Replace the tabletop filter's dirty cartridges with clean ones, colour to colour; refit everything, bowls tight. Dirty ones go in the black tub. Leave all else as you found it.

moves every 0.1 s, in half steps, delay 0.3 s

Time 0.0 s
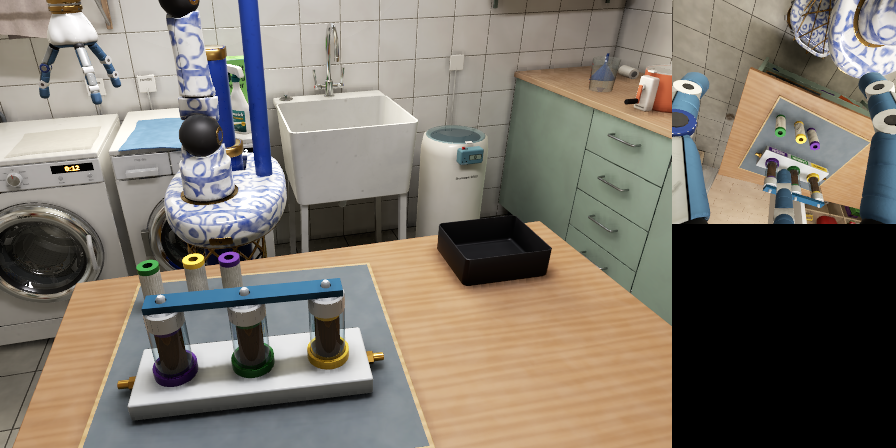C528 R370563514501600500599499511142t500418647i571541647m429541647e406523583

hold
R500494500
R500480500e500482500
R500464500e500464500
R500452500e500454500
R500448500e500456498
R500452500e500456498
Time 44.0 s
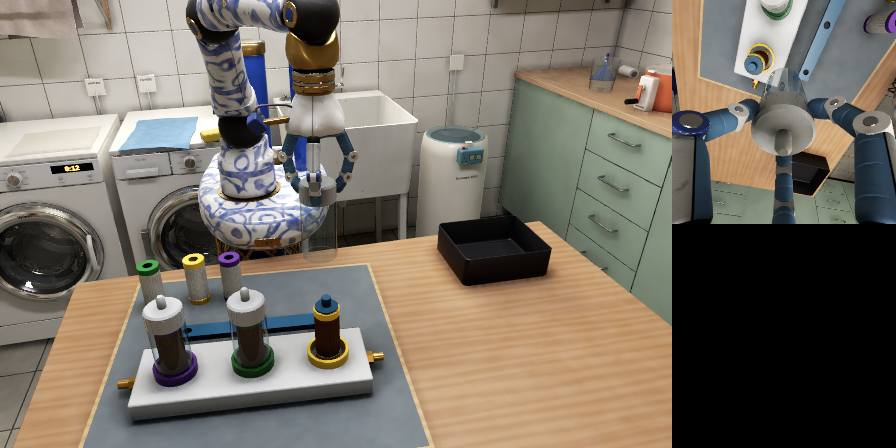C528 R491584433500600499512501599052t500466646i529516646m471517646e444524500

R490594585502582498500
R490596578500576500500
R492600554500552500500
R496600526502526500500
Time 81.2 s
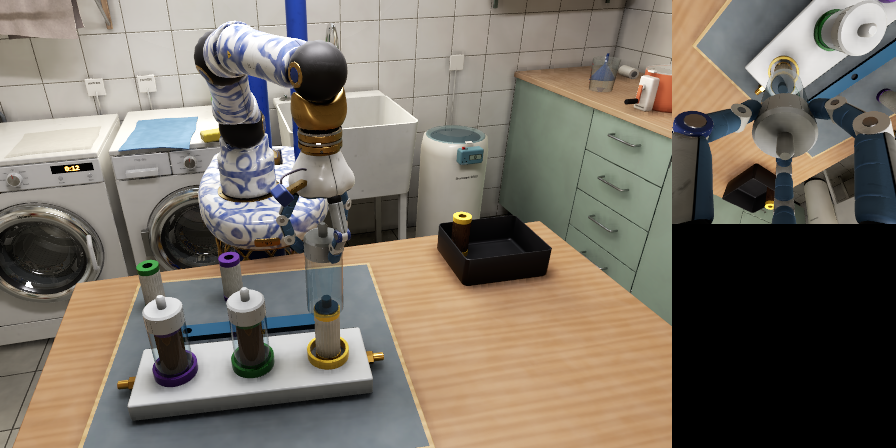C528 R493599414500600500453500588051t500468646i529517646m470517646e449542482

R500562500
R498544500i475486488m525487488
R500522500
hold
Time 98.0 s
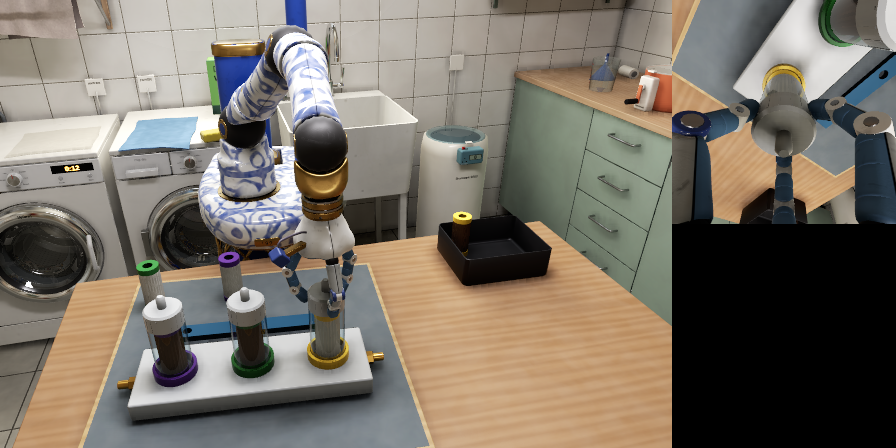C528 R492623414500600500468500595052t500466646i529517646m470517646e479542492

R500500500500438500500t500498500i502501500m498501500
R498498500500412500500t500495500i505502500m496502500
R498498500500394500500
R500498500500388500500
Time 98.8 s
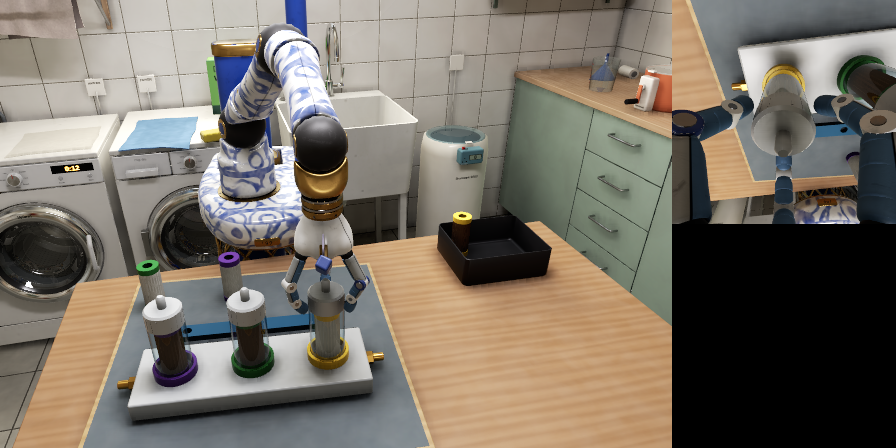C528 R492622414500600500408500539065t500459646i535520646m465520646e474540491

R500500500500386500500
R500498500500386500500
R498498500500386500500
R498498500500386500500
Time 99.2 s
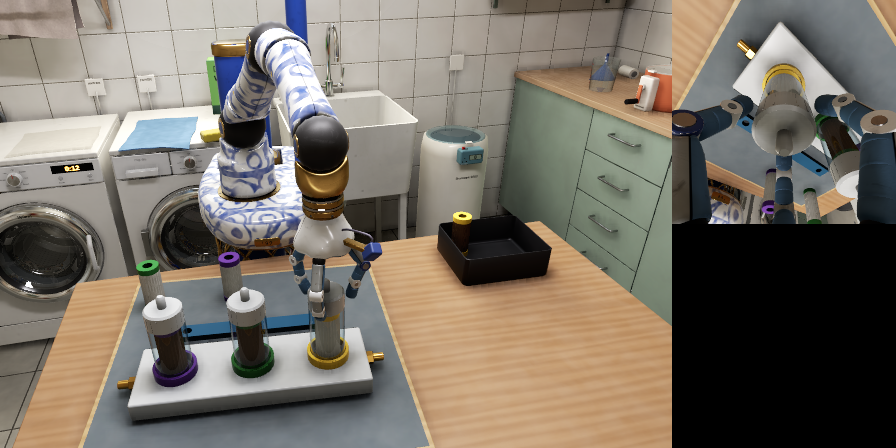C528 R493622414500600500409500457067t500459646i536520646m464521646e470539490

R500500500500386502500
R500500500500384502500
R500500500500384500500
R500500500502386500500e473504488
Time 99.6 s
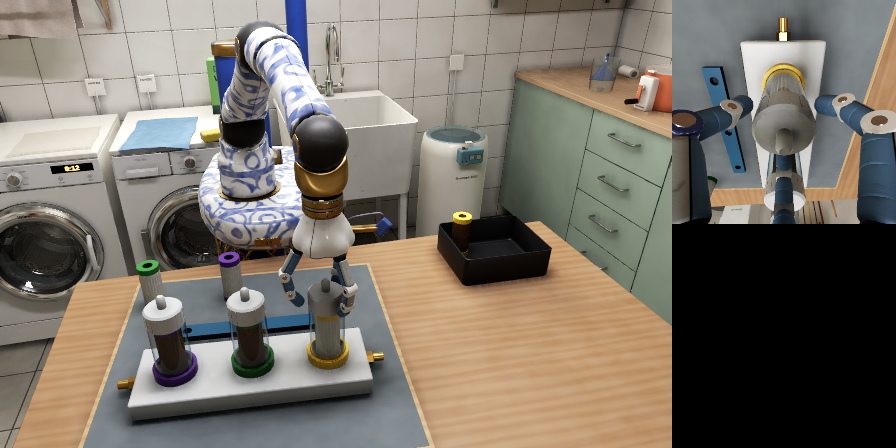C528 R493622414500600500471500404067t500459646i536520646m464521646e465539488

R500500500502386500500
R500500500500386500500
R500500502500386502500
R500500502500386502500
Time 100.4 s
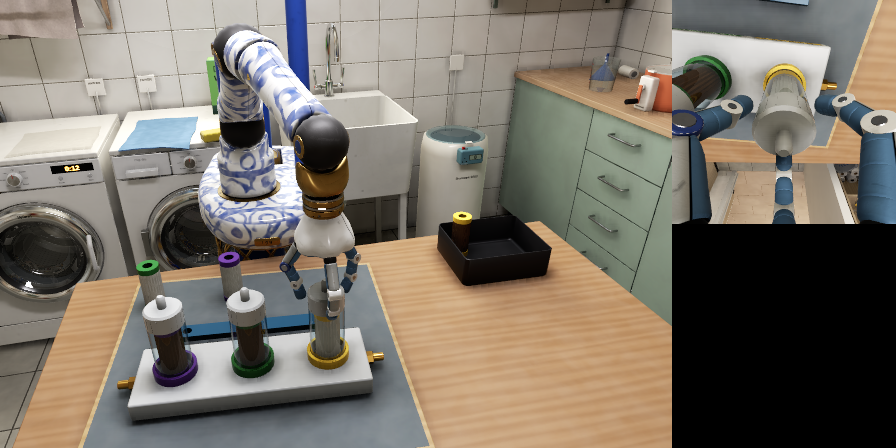C528 R493622414500600500598500481067t500459646i536520646m464521646e456540485

R500500500500386502500
R500500500500386500500
R500500500500386500500
R500500500500386500500
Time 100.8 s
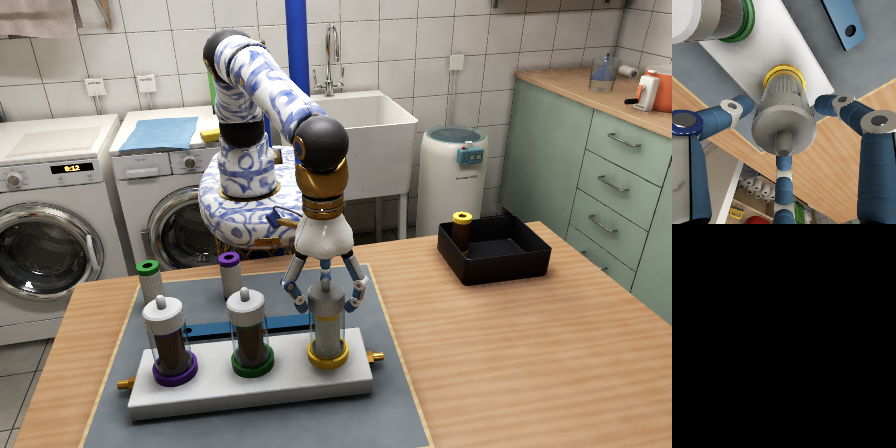C528 R493622414500600500580500560067t500459646i536520646m464521646e452541482

R500500500500388502500
R498500500500402502500
R500500500502422500500
R500500500502454500500
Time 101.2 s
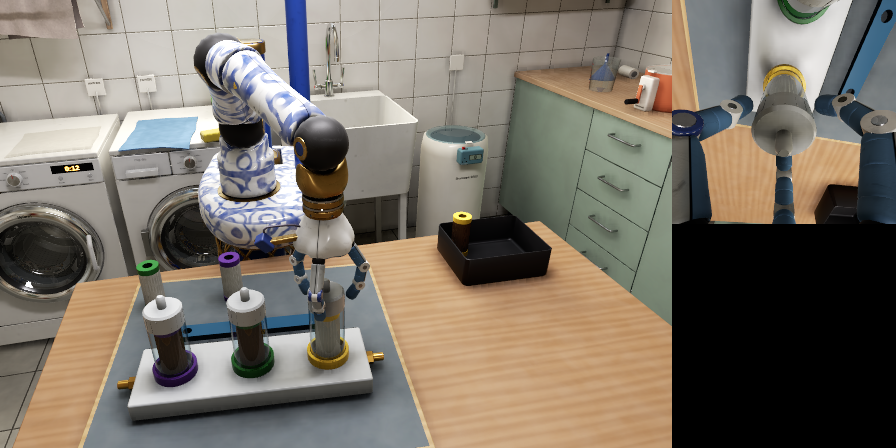C528 R493622414500600500509500600067t500459646i536520646m464521646e449543481

R500500500
hold
hold
Rt500505500i495498500m504497500
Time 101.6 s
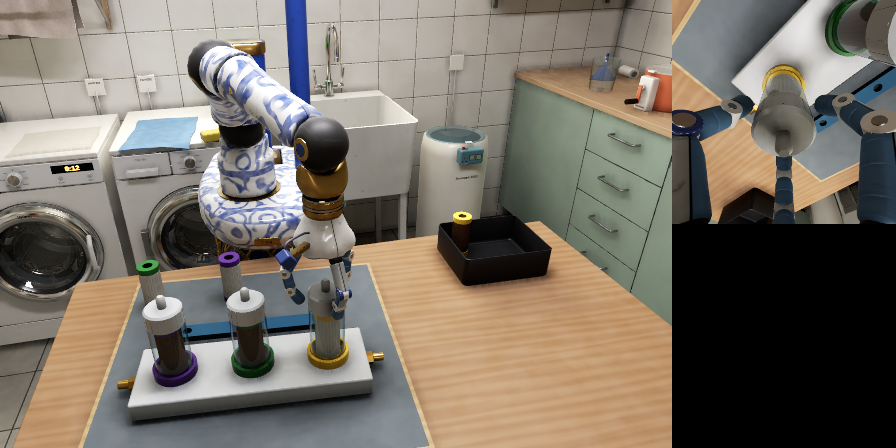C528 R493623414500600500454500589067t500459646i536520646m464521646e446545479

Rt500511500i490495500m509495500
Rt500512500i490494500m510494500
Rt500502499i497498499m504498499
Rt500512495i484490493m516491493
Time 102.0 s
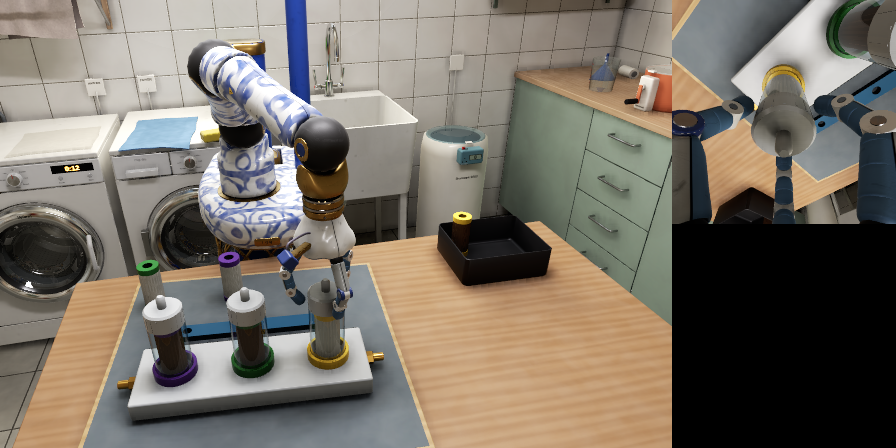C528 R493623414500600500453500588062t500462646i534519646m466519646e446545479

Rt500524490i471483485m529483485
Rt500529487i465480480m534480480
Ri466480480m533481481
R500498500500516500500
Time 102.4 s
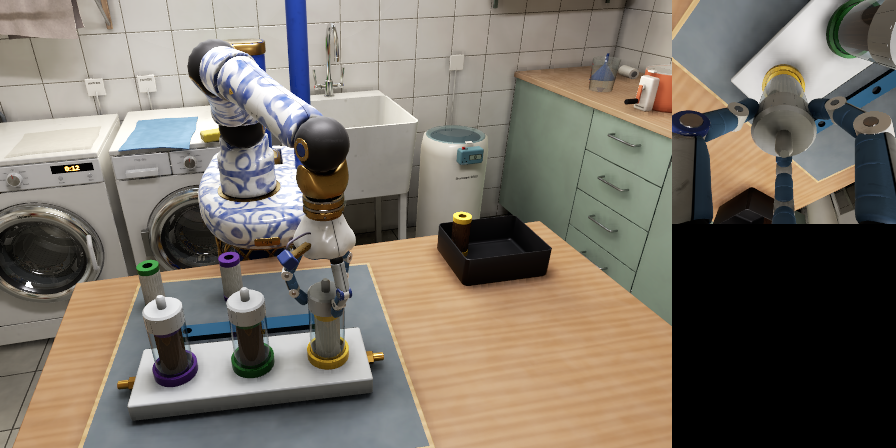C528 R493623414500600500453500588052t500466646i529517646m471517646e446545479

R500498502498546500500e500498502
R500498502498578498500m533480481
R500498502500602498500
R500498502500616498500
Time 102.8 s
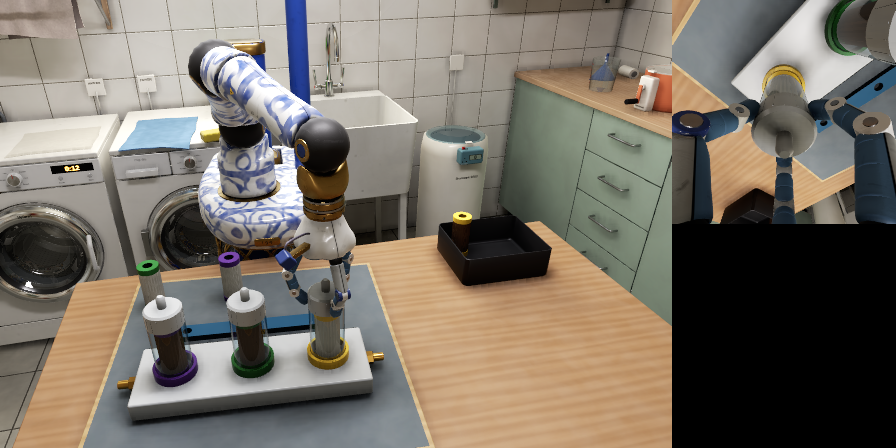C528 R493623414500600500461500592051t500467645i529517646m471517645e447545479

R500498502498620500500
R500498502498620500500
R500498500500620498500
R500498500500620498500
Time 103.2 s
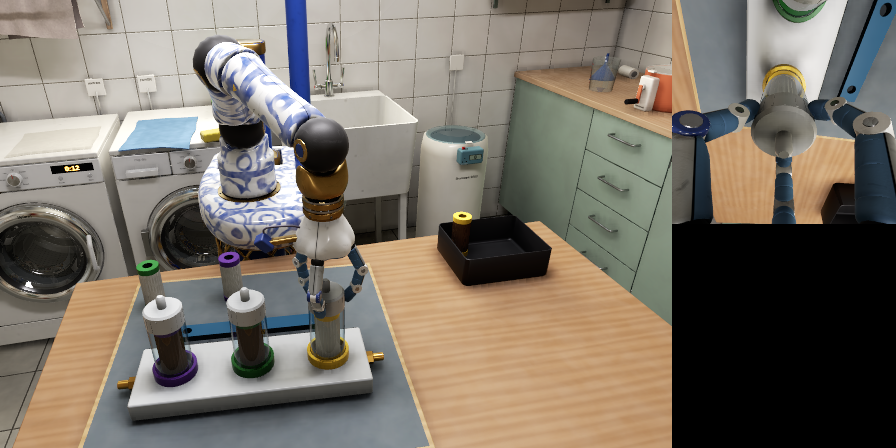C528 R493623414500600500534500594051t500466645i528517646m471516645e449544481

R500498500500620500500t500528488i468479481
R500498502498620500500
R500498502498620500500
R500498502498620498500
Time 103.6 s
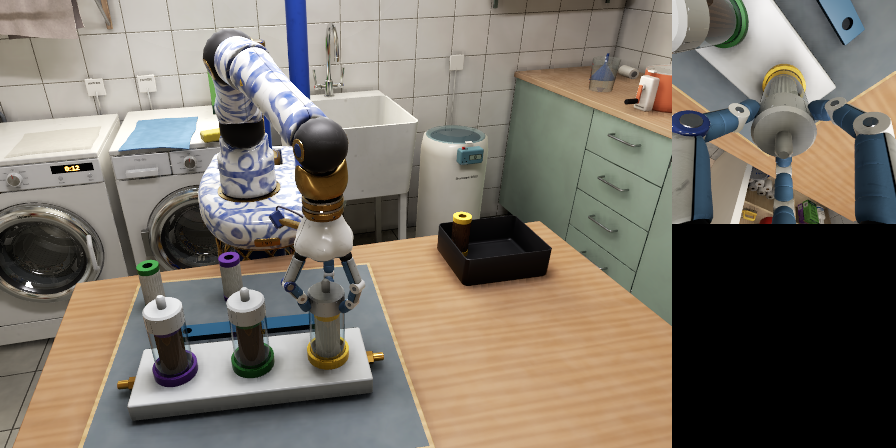C528 R493623414500600500594500534051t500466645i528517645m471516645e453542483

R500498500500620498500
R500498502500620498500
R500498502500620500500
R500496502498620500500
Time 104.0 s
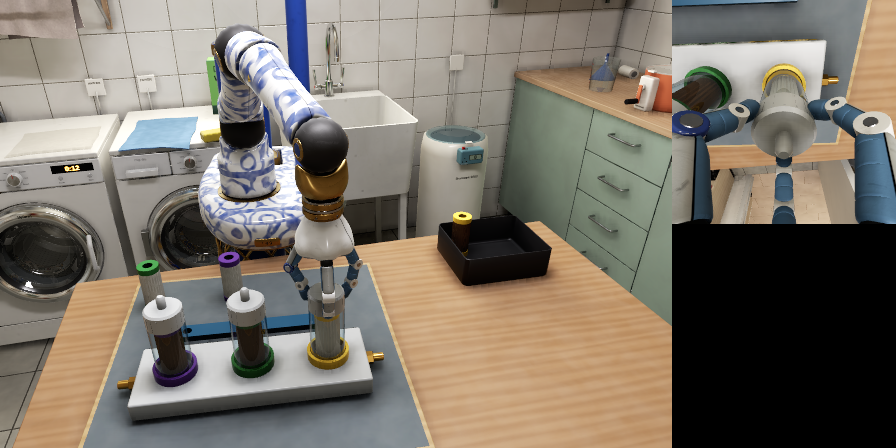C528 R493623414500600500586500449051t500467645i528517645m471517645e457540485

R500496500498618500500
R500498502500618500500
R500498502500620500500
R500496502500620500500
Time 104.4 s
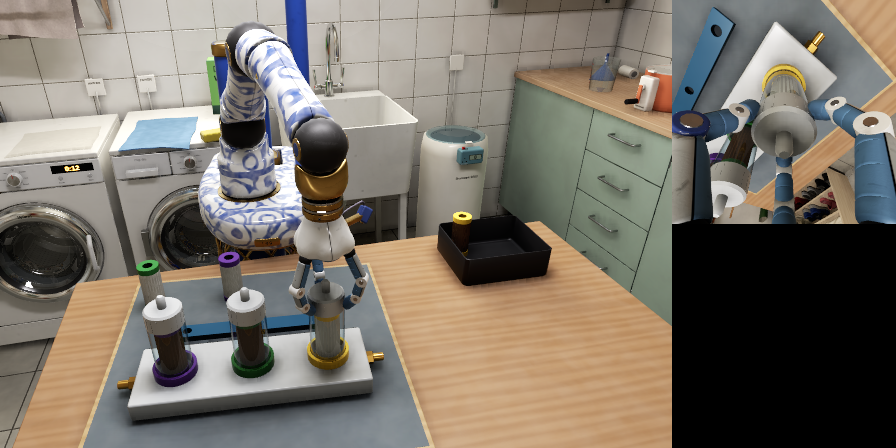C528 R493623414500600500516500401051t500467645i528517645m471517645e462539487

R500496502498620500500
R500498502498620500500
R500496502500620500500
R500496502500620500500
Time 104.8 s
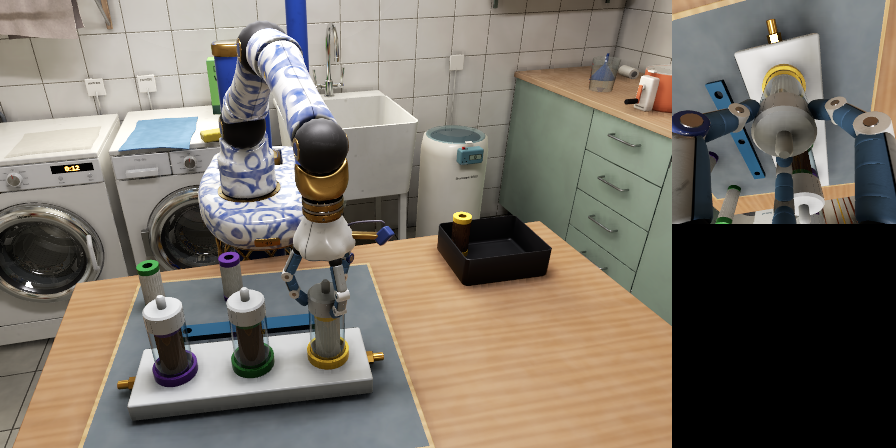C528 R493623414500600500435500424051t500467645i529517645m472517645e467539488

R500498502500620500500
R500498502500610500500
R500496500500594500500
R500496502500578500500
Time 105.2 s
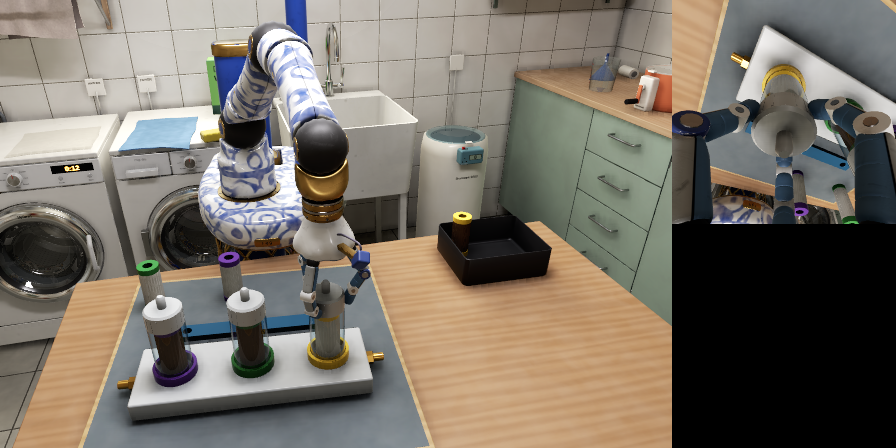C528 R492623414500600500400500502051t500466645i529517646m472517645e471540490

R500496502500566500500
R500496500500554500500m531478482
R498496500500546500500
R498496500500532500500i464483480m529476482
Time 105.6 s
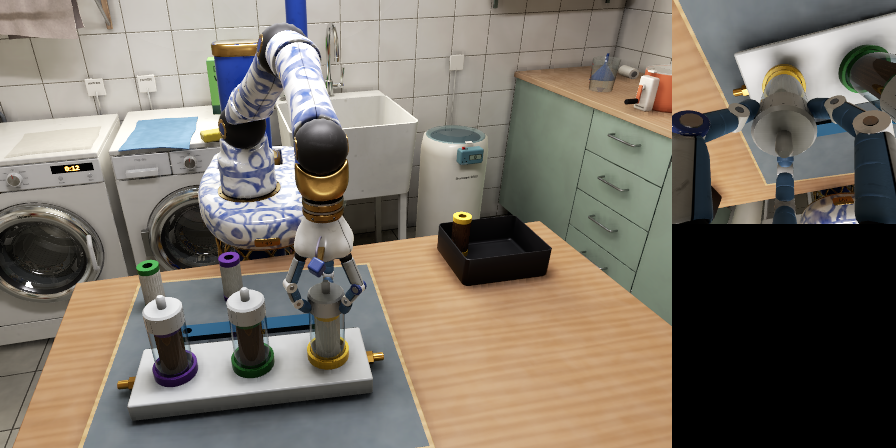C528 R492623414500600500422500562051t500466645i530515646m473518645e475541491

R498496500500516500500
hold
Rm528475481
hold
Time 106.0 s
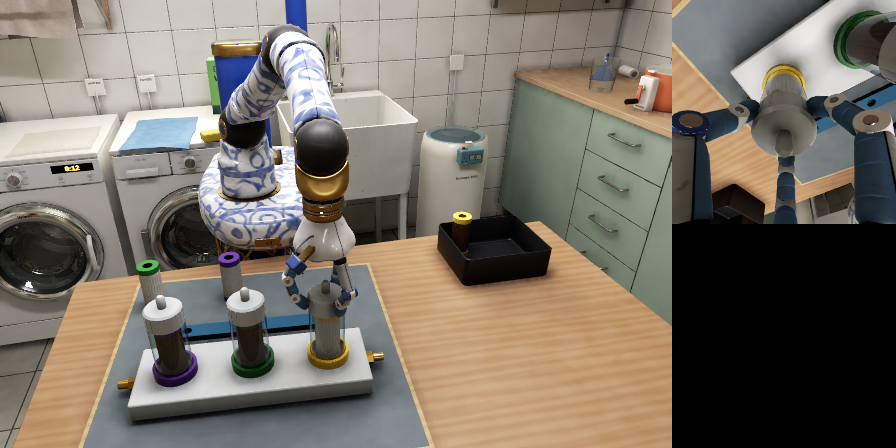C528 R492624414500600500442500581051t500466645i530514646m473518645e477541492

R500496500500506500500
R500496500500514500500
R500496500500514500500i464484480
R498496500500510500500m528474481
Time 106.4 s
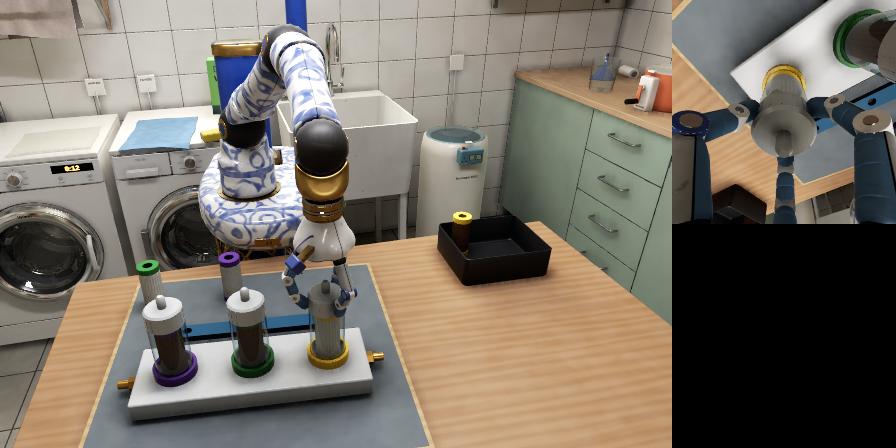C528 R492624414500600500443500582051t500466646i530515645m473518645e477541492

hold
Ri463486480m526473481
hold
R500498500500502500500t500515495i480492493m516487493
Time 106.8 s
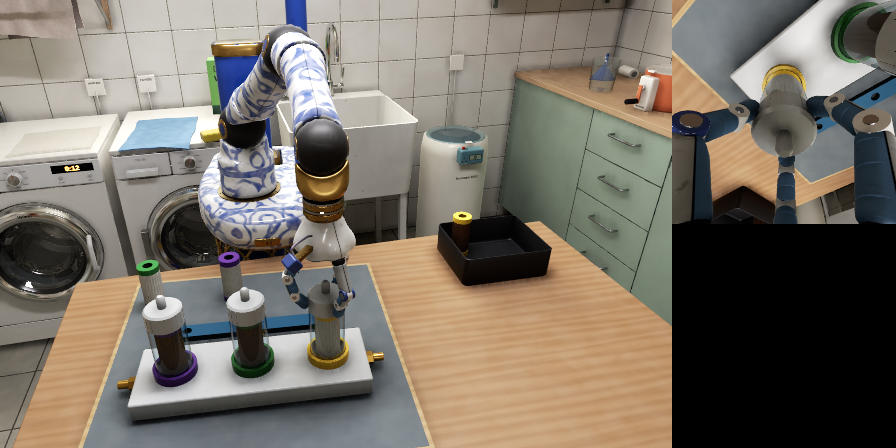C528 R492624414500600500448500585051t500466645i531514645m474519645e477541492

R500498502500498500500t500499500i500499500m501500500
R500498502500496500500i501500500m499500500
R500500500500494500500t500499500i501500500m499500500
R500500500500494500500t500499500i501501500m499501500
R500500500500492500500t500498500i501501500m498501500
R500500500500492500500t500491500i507506500m490504500
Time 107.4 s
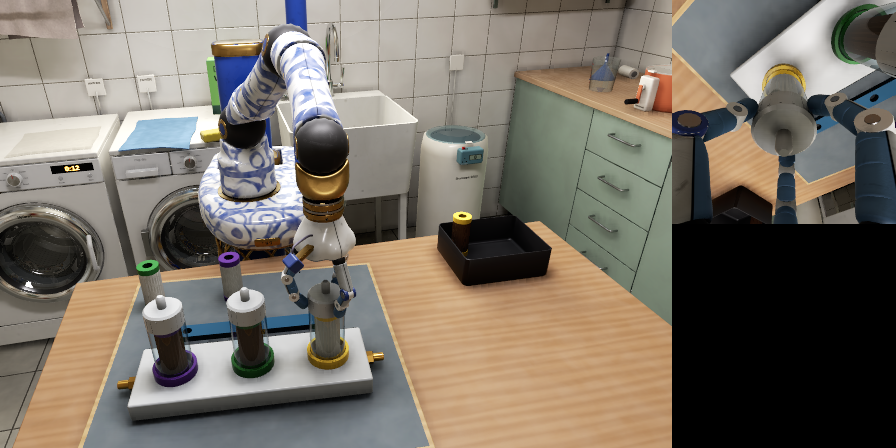C528 R492623414500600500446500584055t500464646i533514646m472520646e477541492

R500500500500492500500t500491500i507507500m490504500
R500488502500494500500i505506500m492502500
R500468502t500498501
R500444502m498500501
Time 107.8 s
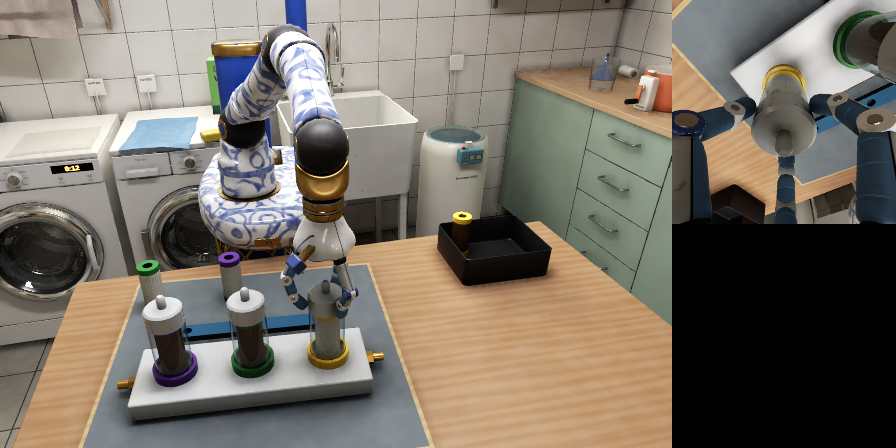C528 R492623414500600500441500581062t500460646i535516646m469521646e477541492

R500426502
R486418499500508500500
R460422495500522500500
R428442491500540498500
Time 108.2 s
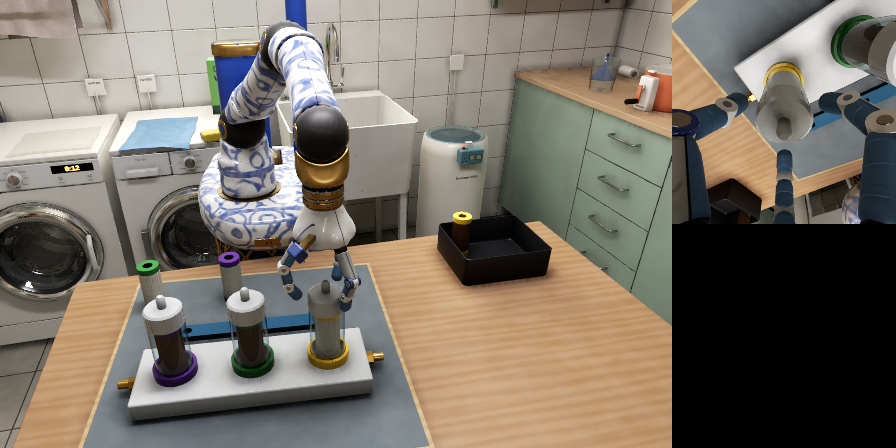C528 R493617414500600499439500579075t500454647i540522646m461523646e476539493

R397470486502558498500
R385498486502566500500
R393520486502564500500
R424532490500546500500
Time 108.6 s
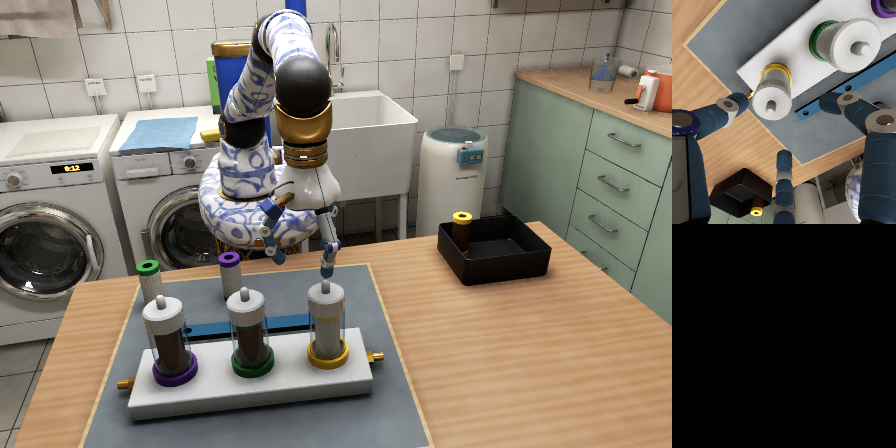C528 R485602413500600499452501588076t500454647i540522646m460524647e472536494

R460538495500524502500
R488532499
hold
hold
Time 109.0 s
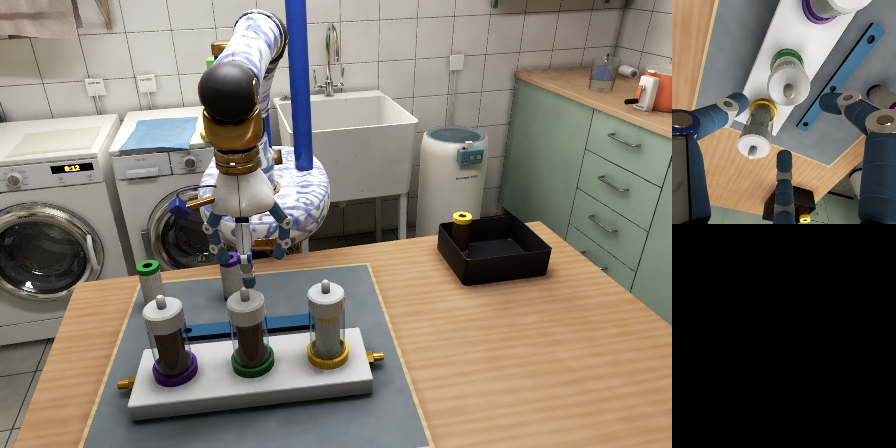C528 R464604410501600500493500600076t500454647i540522646m460524647e465535492

hold
hold
R498518498500494500500t500503500i498499501m502498500
R496536498500490500500t500505499i495498500m505496499
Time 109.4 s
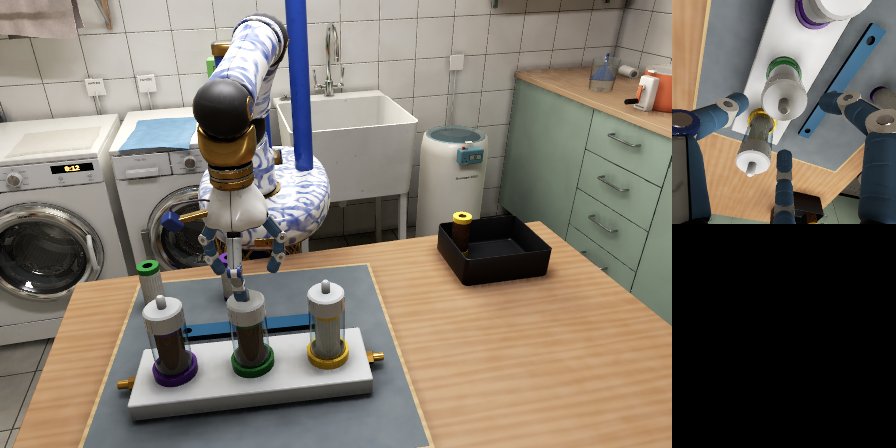C528 R462609410500600500496500600076t500454647i540522646m460524647e466536491

R496550498500492500500t500514497i483491497m517490496
R498554498498494498500t500501500i499500500m501500500
R500548500t500496501
R500536500500498500500
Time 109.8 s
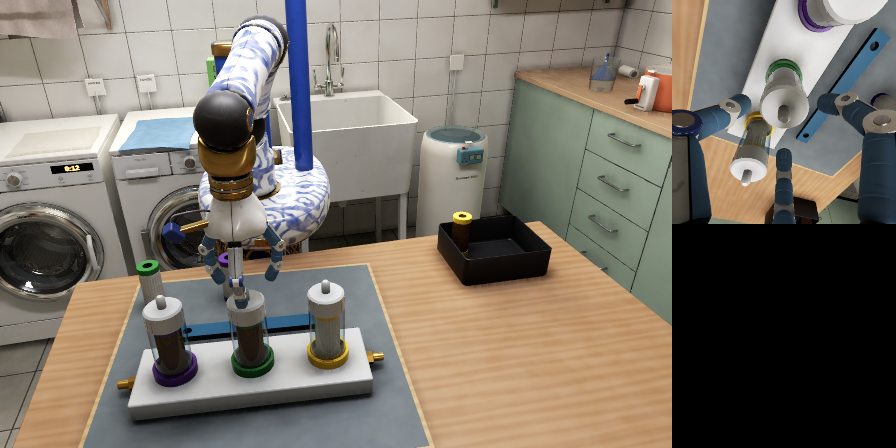C528 R461613410500600500492500600068t500458646i536521646m464521646e466537490

R500518500
R500506500
Rm499500500
hold
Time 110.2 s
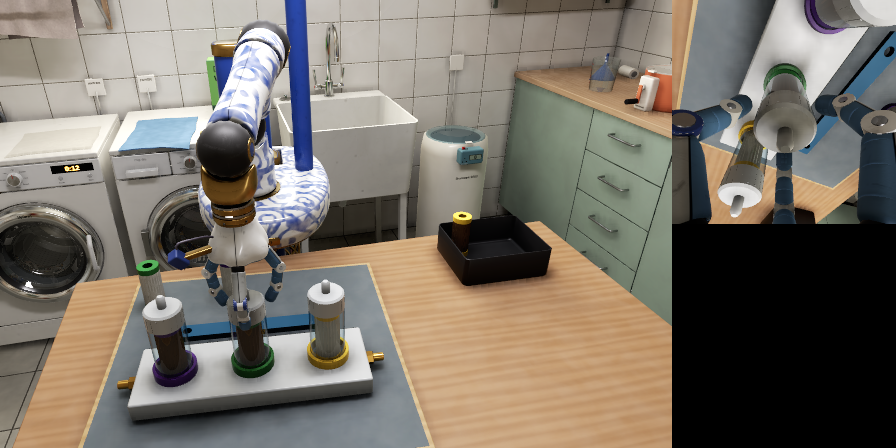C528 R462623410500600500490500599068t500458647i536521646m464521647e467539489

Rt500503500i498499500m502498500
Rt500509500i493496500m507496500
Rt500512500i490494500m510494500
Rt500511500i490494500m511494500
Rt500509497i489493496m511494496
Rt500521491i473485487m526485487
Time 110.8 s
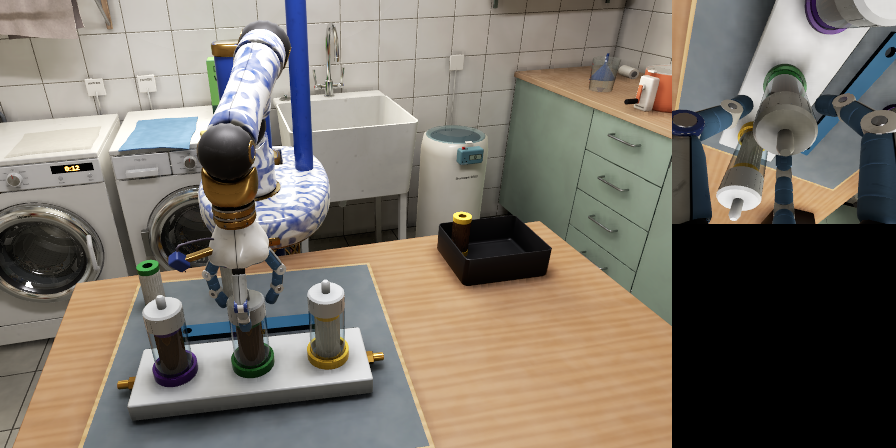C528 R461623410500600500490500599064t500461647i535520647m465520647e467539489

Rt500532484i461477475m538478475
Rt500533483i460477474m539477474
Rt500532484m538477475
Ri461477475
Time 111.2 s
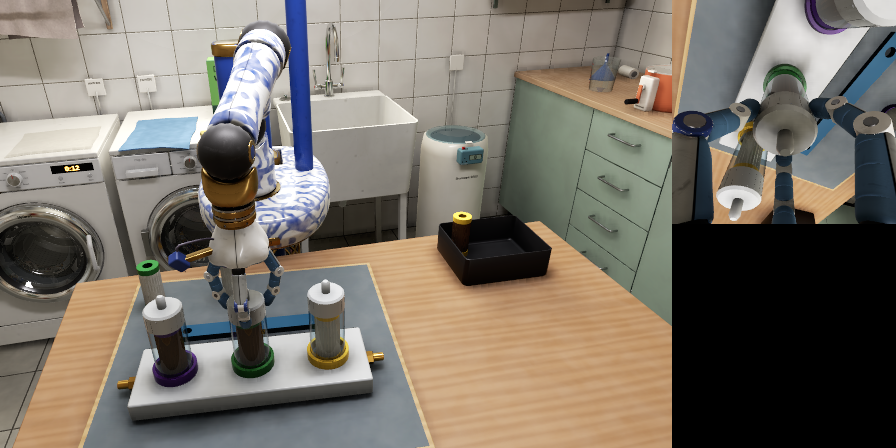C528 R461623410500600500490500599052t500467646i530517646m471517646e467539489

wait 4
R500496502
hold
hold
R500494502500470500500
R500494502500438500500
R502494502500410500500i463474475m540480475
R504494502498392500500
R504494502498384500500i466473476m542482475
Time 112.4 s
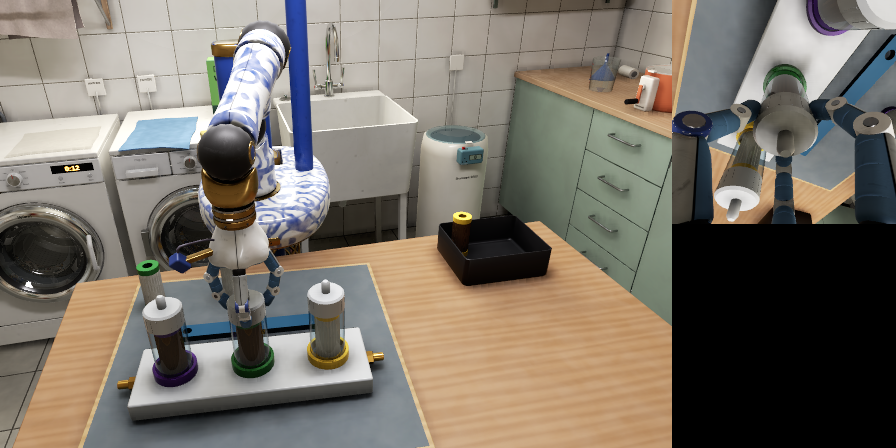C528 R461623410500600500482500598050t500468646i528519646m470515646e466539489

R504494502500382500500
R502494502500384500500i463474475m540480475
R502494502500384500500
R502494502500384500500
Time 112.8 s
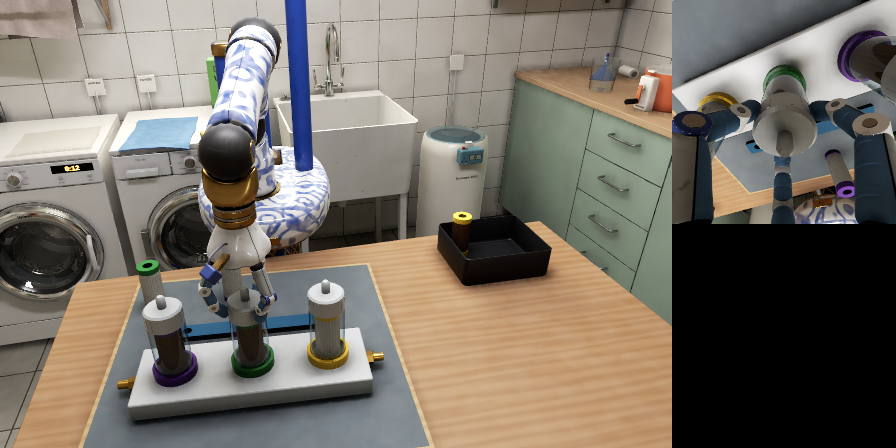C528 R462623410500600500421500562050t500468646i528518646m471516646e462537489

R502494502500384500500
R500494502500384500500
R500494502500384500500
R500494502500384500500
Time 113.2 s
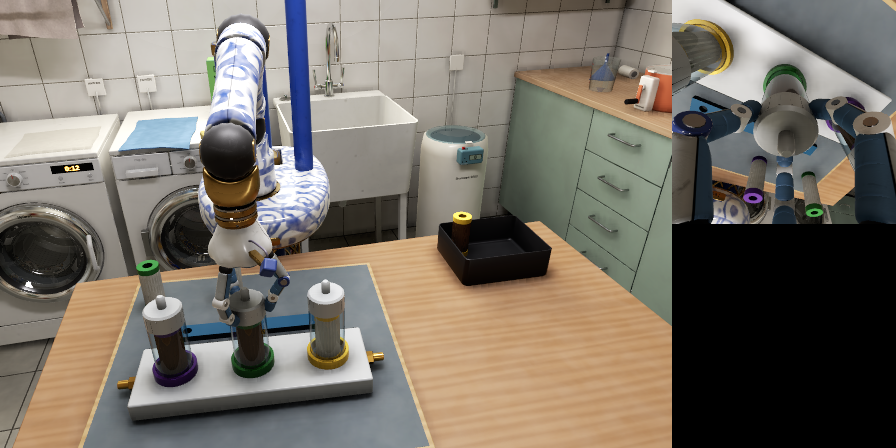C528 R462623410500600500402500482051t500468646i529517646m471518646e457536488

R500494502500386500500
R500496502500386500500
R502496502500384500500t500531485m538476475
R500496502502384500500
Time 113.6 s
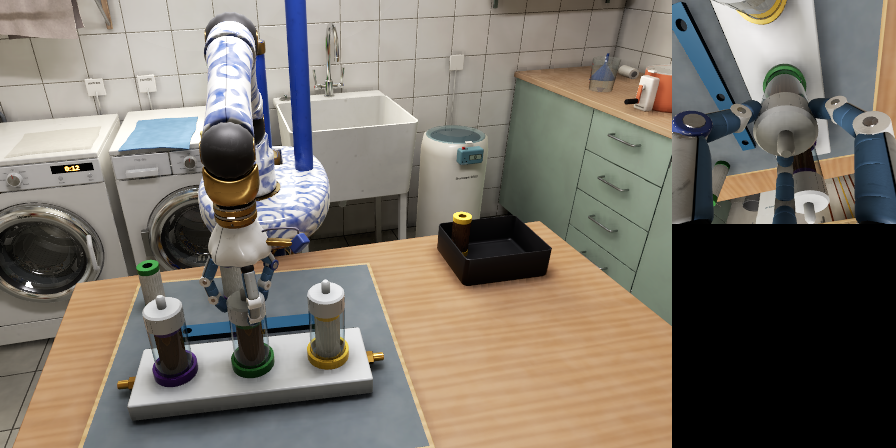C528 R462623410500600500449500414050t500468646i530517646m472518646e452535488

R500496502502384502500
R500496502500384502500
R500496502500384500500
R500496502502386500500
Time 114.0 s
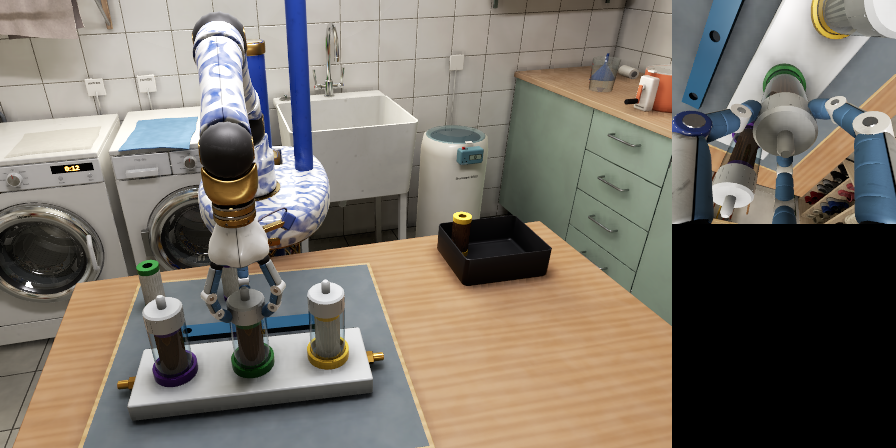C528 R462623410500600500530500405050t500468646i529517646m471518646e447535487

R500496502500386502500
R500496502500384502500
R500496502500384502500
R500496502502384502500
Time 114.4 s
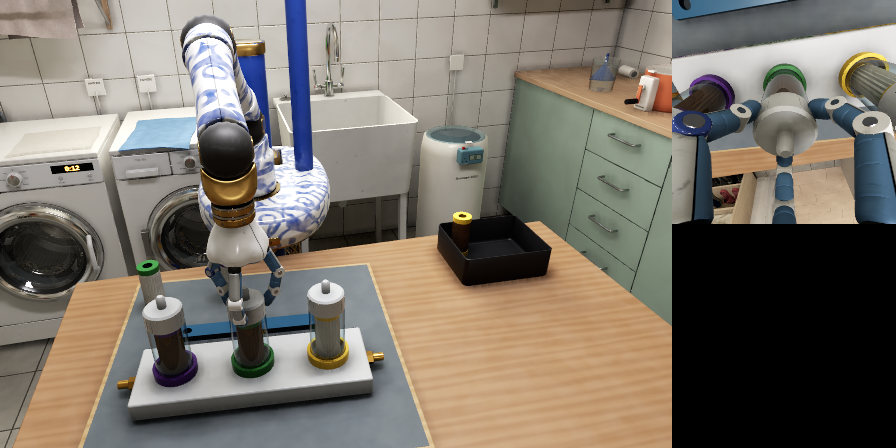C528 R462623410500600500591500459050t500468646i529517646m471517646e442536486

R500496502502384502500
R500496502500386500500
R500496502500386500500
R500496502500384502500
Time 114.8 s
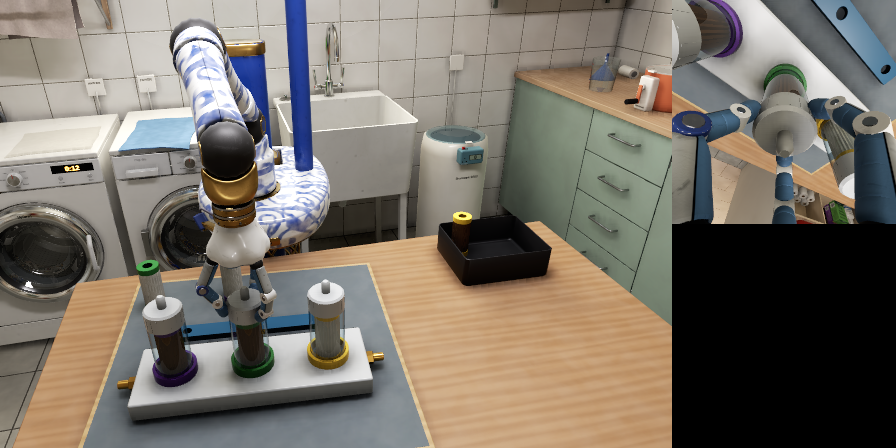C528 R462623410500600500591500541050t500468646i529516646m471517646e438537485

R502496502500386502500
R502496502500402500500i461477475m538477475
R500498502500422500500
R500498502500454500500
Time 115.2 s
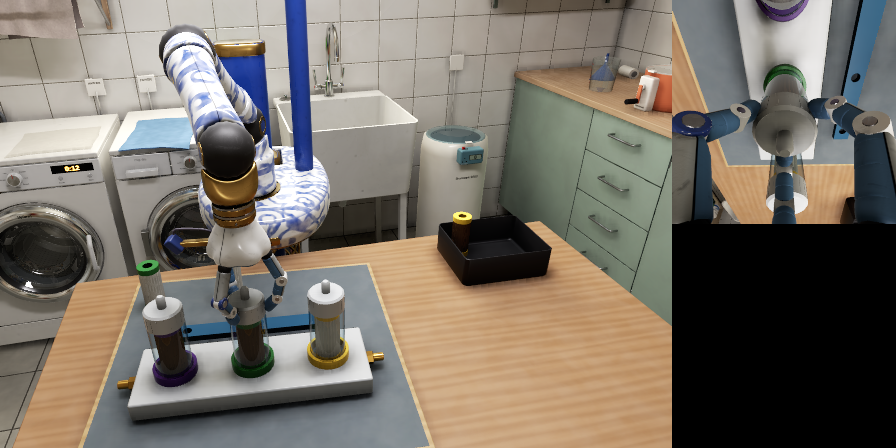C528 R462623410500600500530500595051t500467646i529516646m471517646e433540484

hold
R500498502500498500500
hold
Rt500525490i469482483m530481484
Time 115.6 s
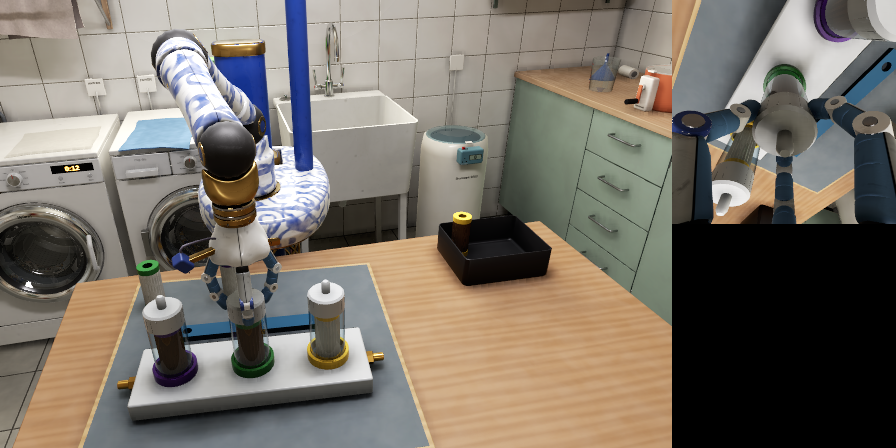C528 R462622410500600500474500597051t500467646i529516646m471517646e430541483

R500498502500504500500t500509497i488493496m511493496
R500498502500506500500t500499500i500500501m500500501
R500498500500508500500t500499500i501501500m499501500
R500498500500512500500t500499500i501501500m499501500
R500500500500534500500t500499499i501501499m498501499
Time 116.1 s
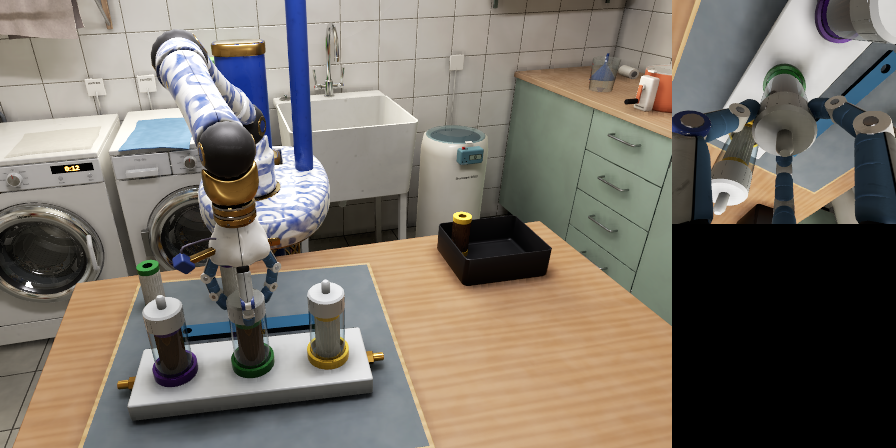C528 R462622410500600500474500597052t500466646i530516646m471517646e430541483

R500498500498562500500t500495500i504503500m495502500
R502498500498588500500t500495500i504503500m494502500
R502498502500606500500t500496501m496502500
R502498502500612498500
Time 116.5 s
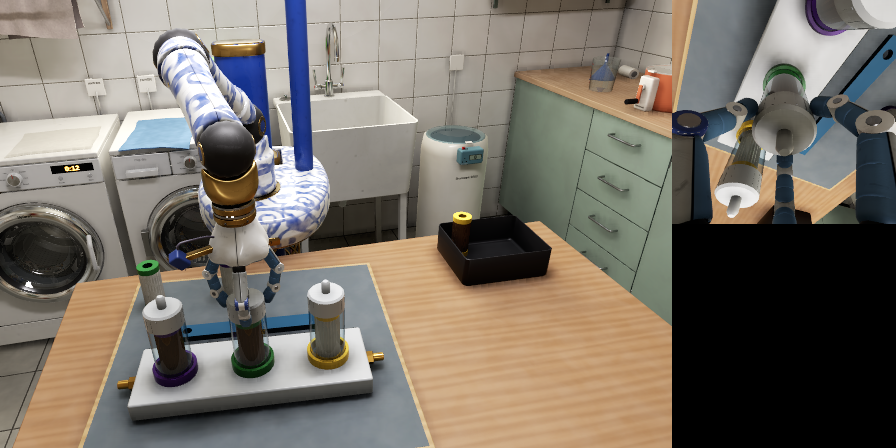C528 R462622410500600500493500600057t500464646i533518646m469519646e431541483

R500500500500614498500
R500500500500614500500
R500498500500614500500
R500498500500614500500
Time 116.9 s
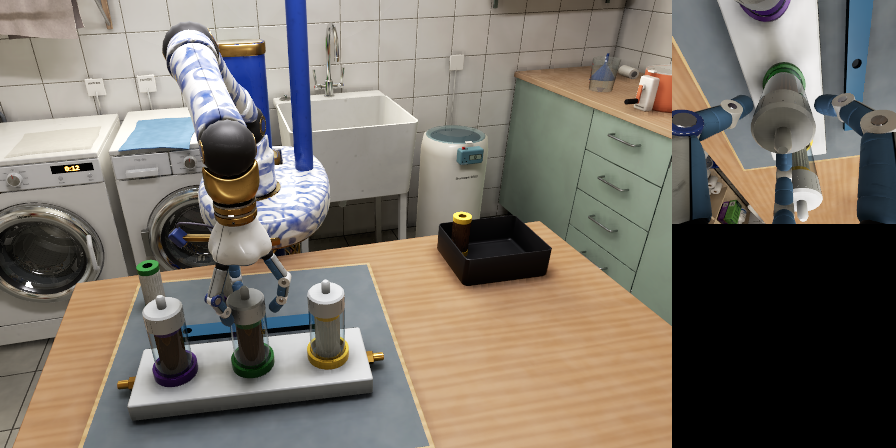C528 R463622410501600500563500577067t500459647i536520646m464521646e435538485

R498498500500614500500
R500498500500614500500
R500500500500614500500
R500500502500614500500
